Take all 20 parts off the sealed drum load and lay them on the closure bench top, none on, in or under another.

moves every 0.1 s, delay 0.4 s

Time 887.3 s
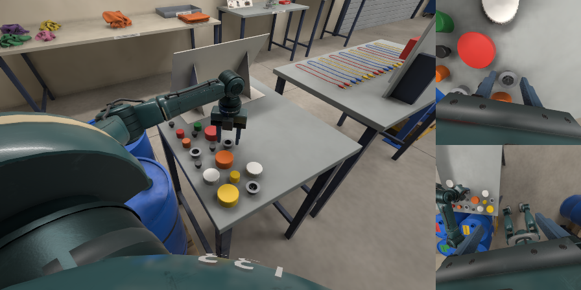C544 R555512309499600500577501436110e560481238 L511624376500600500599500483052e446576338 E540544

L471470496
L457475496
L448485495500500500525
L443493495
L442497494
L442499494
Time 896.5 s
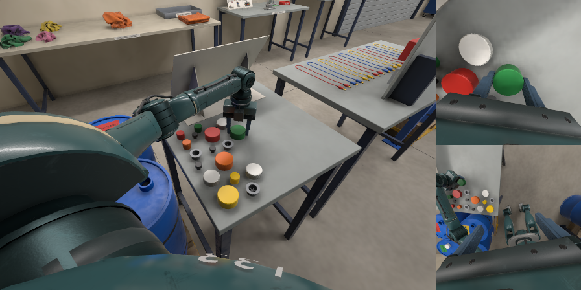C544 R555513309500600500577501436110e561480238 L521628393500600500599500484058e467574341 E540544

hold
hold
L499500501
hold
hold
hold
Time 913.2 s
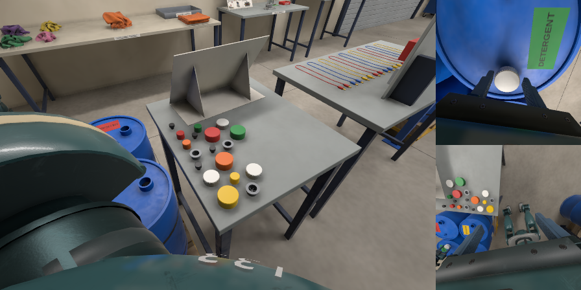C544 R555513309499600500577501436110e560480238 L350625360500600500479500598061e394540306 E540544

L500500500500555500500
L500500500500555500500
L500500500500555500500
L499500500500554500500
L500500500500555500500
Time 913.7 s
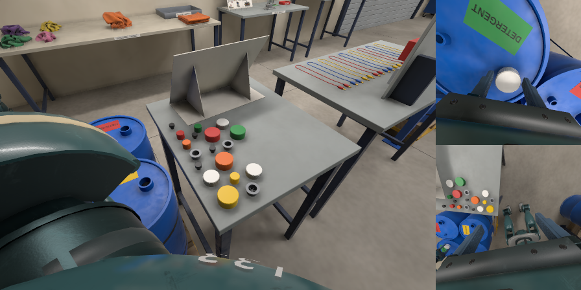C544 R555513309499600500577501436110e560480238 L350625360500600500564500577061e393542305 E540544

L500500500500555499500
L500500500500555499500
L500500501500555500500
L500500500500555500500
L500500500501555500500
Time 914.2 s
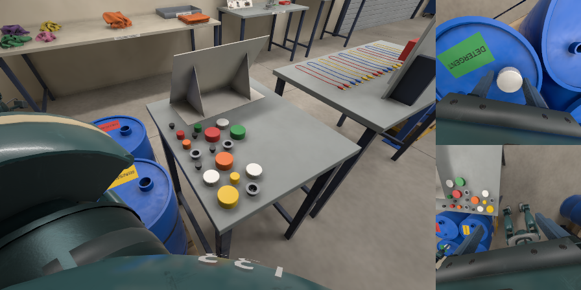C544 R555513309499600500577501436110e561480238 L350625360500600500597500477061e393544304 E540544

L500500500501555500500
L500500500500555500500
L500500500500555500500
L500500500500555500500
L500500501500551500500
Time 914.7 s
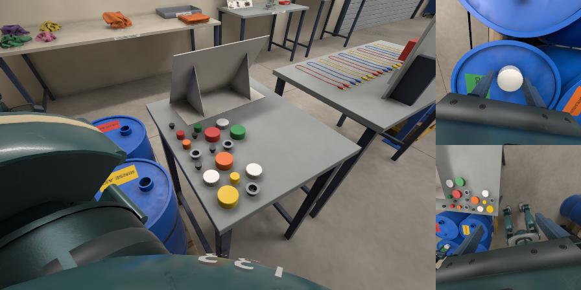C544 R555513309499600500577501436110e560480238 L350625360500600500542500409061e392546302 E540544

L500500501500533500500
L500500500
hold
L500500500500500500460
L500500500500500500460
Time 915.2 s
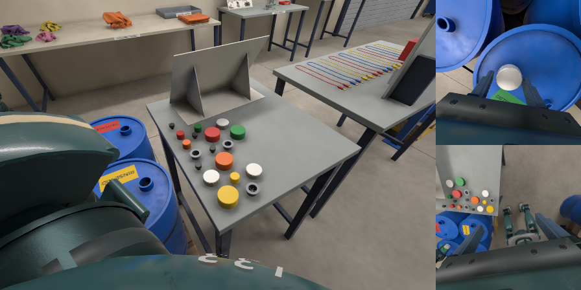C544 R555513309499600500577501436110e560480238 L350625360500600500442500418061e391547301 E540544

L500500500500500500460
L500500500500500500460
L500500500500496500490
L500499500500478500490e501495502
L500499500500459500490
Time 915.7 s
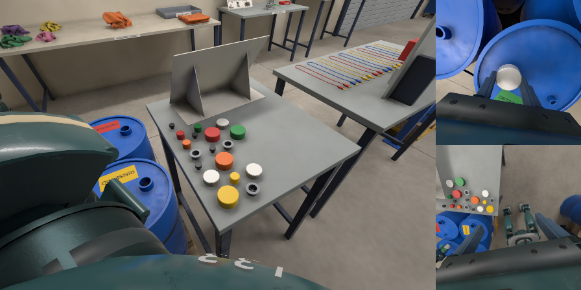C544 R555513309499600500577501436110e560480238 L350625360499600500438500421049e391547301 E540544

L501499501500450500500
L501498501500447500500
L501498502500447500500
L501498502500447500500
L501498503500447500500
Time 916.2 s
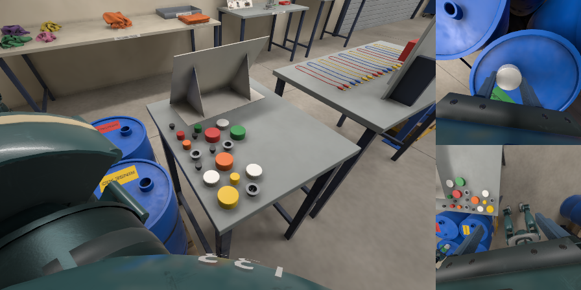C544 R555514309500600500577501436110e561480237 L350625359500600500474500403048e392547302 E540544

L501498503500447500500
L501497504500447500500
L500497504500447500500
L500497505500447500500
L499497505501447501500
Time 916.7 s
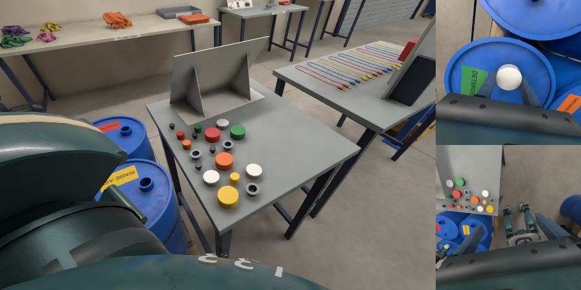C544 R555514309499600500577501436110e561480238 L350625359500600500564500424048e392545302 E540544

L499496505501446501500
L498496506501446501500
Re500501500 L497496506501447501500e503495506
L497496505501447502500e504493505
L496496505501447503500
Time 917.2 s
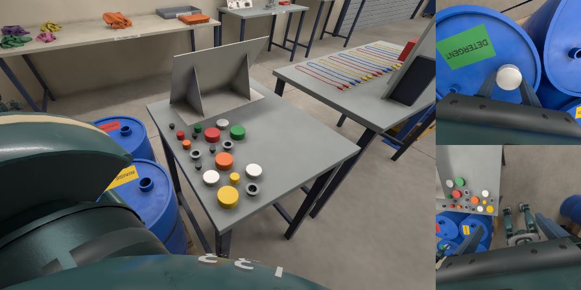C544 R555514309499600500577501436110e561480238 L350625358500600498600500499048e392544303 E540544

L495495505501450503500
L495497504501468502500
hold
L495500503502497502500
hold
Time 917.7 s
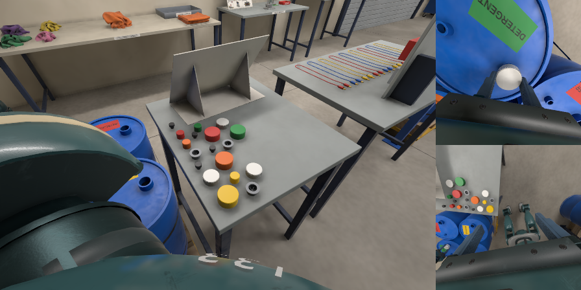C544 R555513309499600500577501436110e560480238 L351623359502600498549501587048e393541305 E540544

hold
L495495503
L496490503
L498483502501501501500
L506479501501503501500
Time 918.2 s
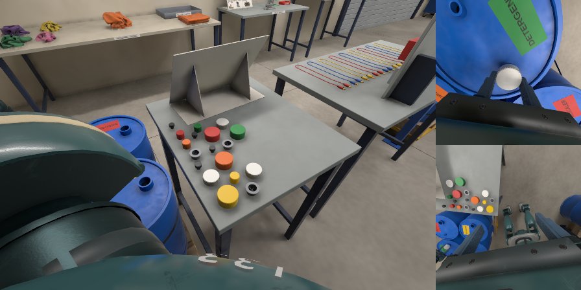C544 R555513309499600500577501436110e560480238 L351623359502600499532501595048e393540305 E540544

L524479500500506500500
L541480501500510500500
L552486501500512500500
L555493501500513499500
L557498501500513499500
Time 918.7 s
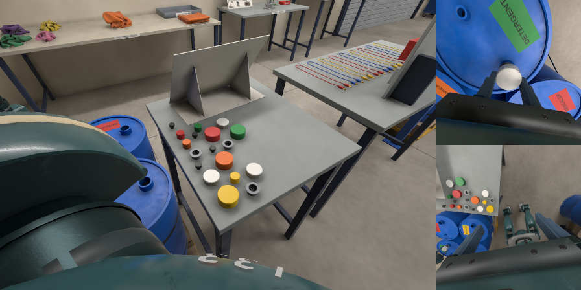C544 R555513309500600500577501436110e561480238 L353615360500600500534500594048e392536302 E540544

L557500501500513499500
L557500501499514499500
L557500501499514500500
L557500502500513500500
L557500502500513499500
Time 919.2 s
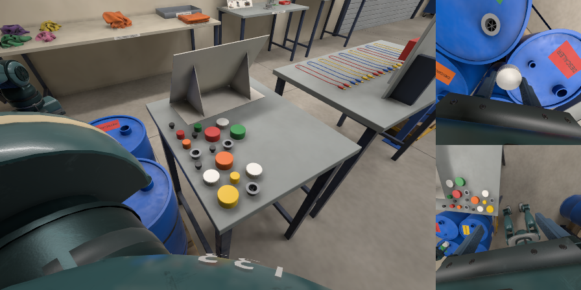C544 R555513309500600500577501436110e560480238 L377610361500600500552500586048e391525293 E540544

L557500501500513499500
L557501501500513500500
L557500501500513500500
L556500501500513499500
L557500502500513499500
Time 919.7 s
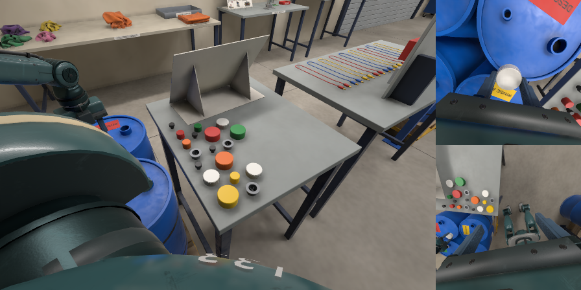C544 R555513309500600500577501436110e560480238 L411610362500600500573500569048e393523296 E540544

L556500502500513500500
L556500502500513500500
L557500502500513499500
L557500501500513499500
L557500501500514500500
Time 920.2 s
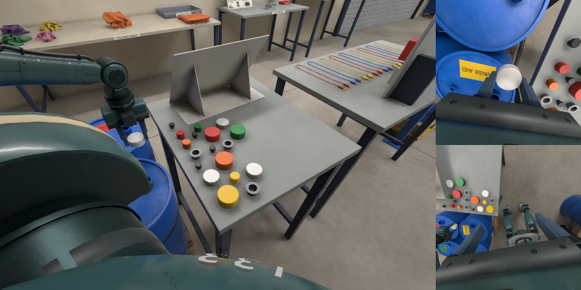C544 R555513309500600500577501436110e560480238 L441610363500600500587500549048e396529307 E540544

L557500502500514500500
L557500502500513500500e537532530
L557500502501513500500e542528528
L557499502501513500500
L557501501500513500500
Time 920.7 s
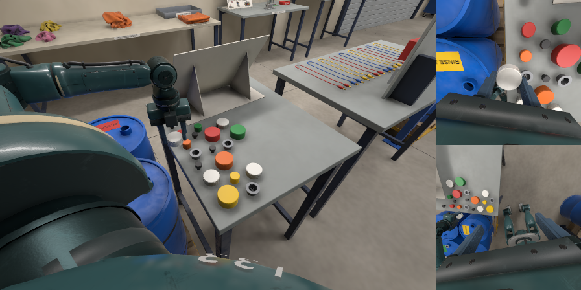C544 R555513309500600500577501436110e560480238 L471611364500600499596500526048e406546323 E540544

L557502502500513499500
L556506502501513499500
L553512501501512500500
L546521501500511500500
L535529501500508499500
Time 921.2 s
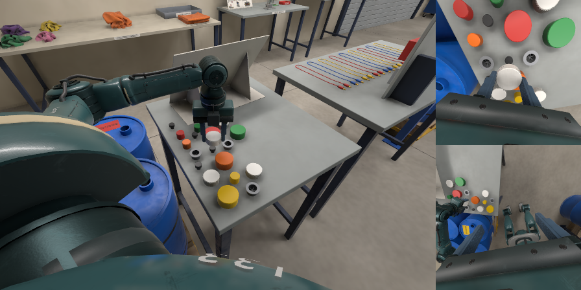C544 R555513309500600500577501436110e560480238 L502611365500600499600500503048e429562337 E540544

L519531501500504499500
L506529500
L500521500
L499514500
hold
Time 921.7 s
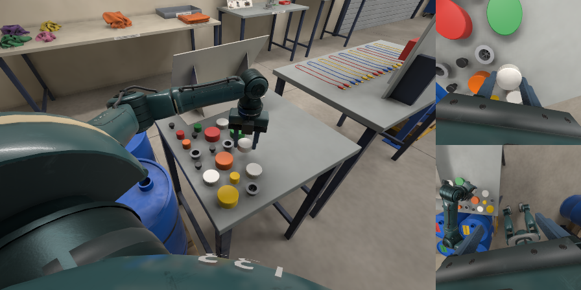C544 R555513309500600500577501436110e560480238 L525621365500600499599500484048e453570342 E540544

hold
hold
L500504500500500500513
hold
hold
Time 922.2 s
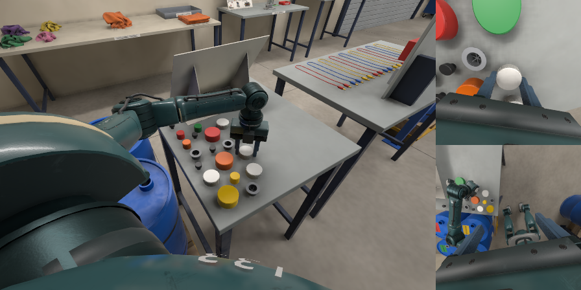C544 R555513309500600500577501436110e561480238 L526628366500600499599500484048e455574341 E540544

L499500500501500500500
hold
hold
hold
L500490500
L499480500
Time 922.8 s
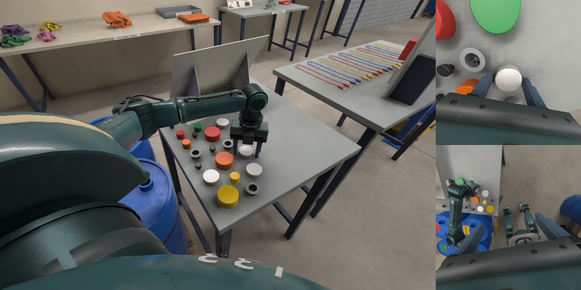C544 R555513309499600500577501436110e560480238 L526629365500600499599500484061e455574340 E540544

L492468500e492485505
L482463500e483482504
L466468500e469483500
L454479499500500500497e457485495
L446489498
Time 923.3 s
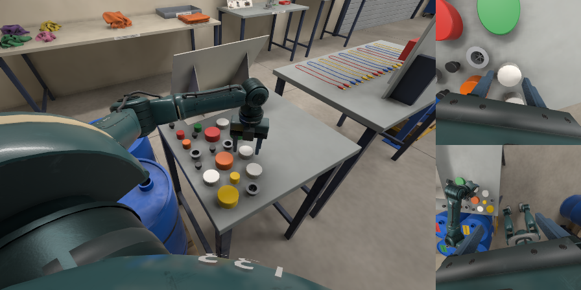C544 R555513309499600500577501436110e560480238 L525625365500600500599500484061e454572341 E540544

L444495498
L444498498
L445500498
L444500499499500501500
L444500499
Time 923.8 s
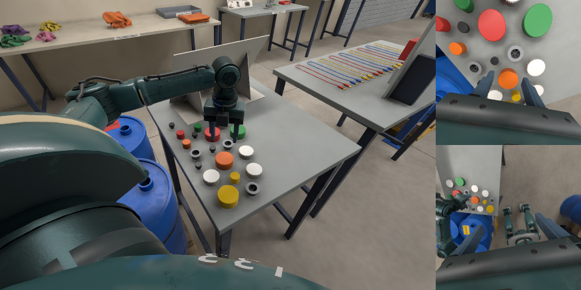C544 R555513309499600500577501436110e560480238 L504611365501600501599500483058e436564340 E540544

L444500499
L444500498
L444500498
L444500498
L444501498
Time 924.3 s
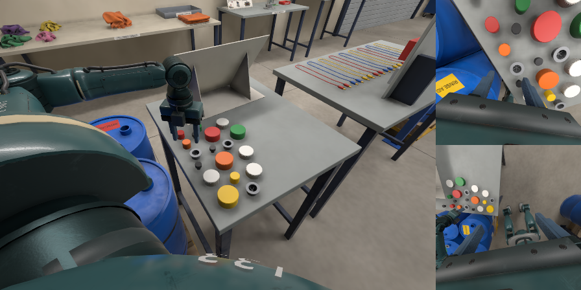C544 R555513309499600500577501436110e560480238 L474611364500600500599500483058e412551328 E540544

L444500499
L444500499e488479473
L445500499
L444500499
L444500498
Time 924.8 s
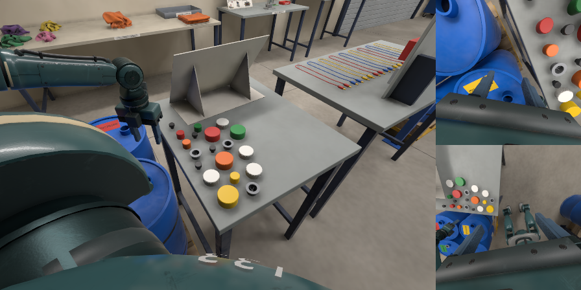C544 R555513309499600500577501436110e560480238 L444611363500600500599500483058e398533311 E540544

L444500498
L444500499500500500500
L445500499
L444500499
L444500499
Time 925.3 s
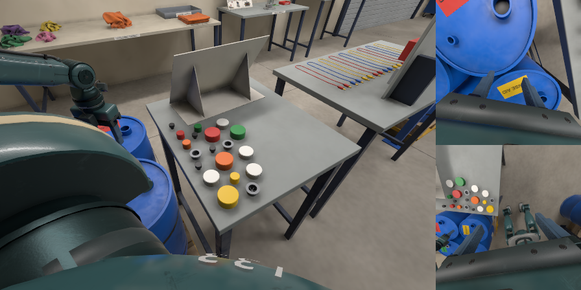C544 R555513309499600500577501436110e561480238 L415611362500600500599500483058e393524299 E540544

L444500499
L445501499500500500500
L445501499
L446504499
L448508499
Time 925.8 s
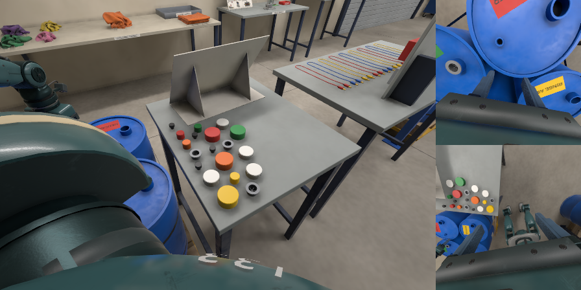C544 R555513309499600500577501436110e561480238 L385611361500600500599500483058e391524293 E540544

L457514499
L469519499
L482518500
L493514501
L498508500
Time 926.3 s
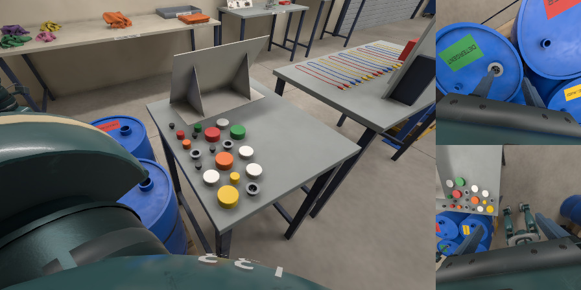C544 R555513309499600500577501436110e561480238 L356613360501600500599499483058e391532298 E540544

L499503500
hold
hold
L501505500
L501510500
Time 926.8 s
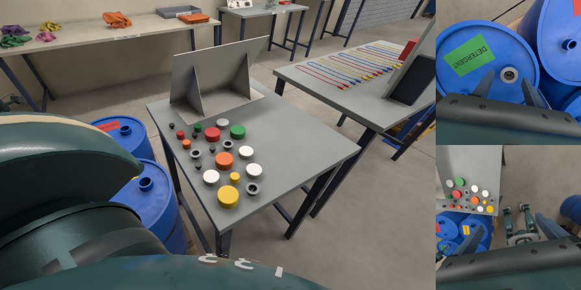C544 R555513309499600500577501436110e560480238 L350620359500600500599500483058e393540304 E540544

L501511501
L500508500500500500493
L500505500
L500503500
L500501500500500500493
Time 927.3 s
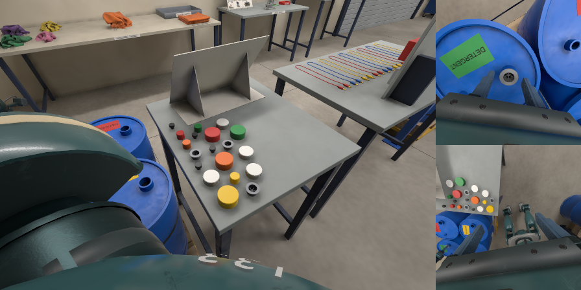C544 R555513309499600500577501436110e561480238 L350623360500600500599500483058e393541305 E540544

hold
L500500500500500500493
hold
L498500500500500501493
hold
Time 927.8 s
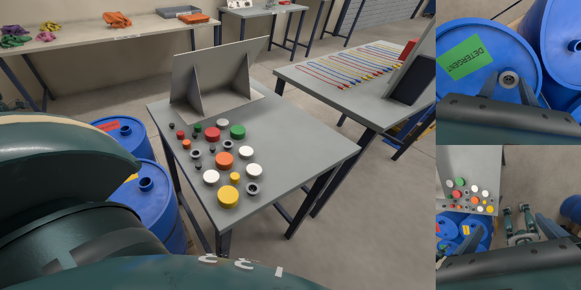C544 R555513309499600500577501436110e561480238 L350625360500600500599500483044e394542306 E540544

hold
L498497500500500500504
L498493500
L498487500
L499481500
L505473499500499501504
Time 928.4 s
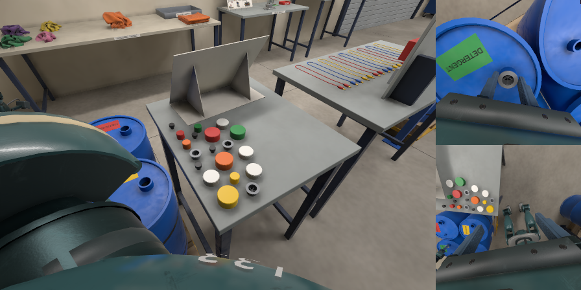C544 R555513309499600500577501436110e560480238 L350625360500600500599500483041e394542306 E540544

L514468500500499500500
L530471503500498500500
L545478505
L554488506500498500500
L555494506500498499500
